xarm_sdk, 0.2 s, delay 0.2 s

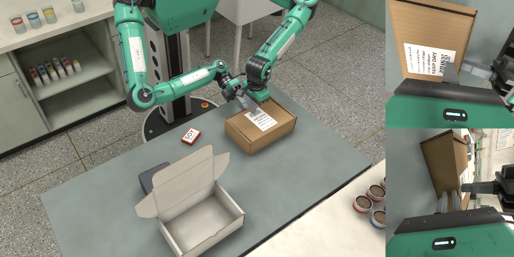R 551 -9 54, 93 1 -37, 37 -1 93, 12. L 598 -9 85, 2 -1 -100, -100 1 -2, 0. Base. Camera 1301 -702 1048, -58 34 -74, 54 84 -5
right.set_servo_cartesian([550.7, -9.3, 54.1, 111.8, -0.8, 90.2])
right.set_gripper_position(92)
left.set_servo_cartesian([598.2, -9.2, 84.8, -179.1, -0.6, -90.4])
left.set_gripper_position(0)
base.move(0.0, 0.0, 0.0)

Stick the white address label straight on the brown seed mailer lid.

right.set_servo_cartesian([526.4, -39.2, 119.7, 111.9, -0.8, 90.1])
right.set_gripper_position(424)
left.set_servo_cartesian([600.5, 31.9, 140.8, -179.9, -0.7, -90.6])
left.set_gripper_position(489)
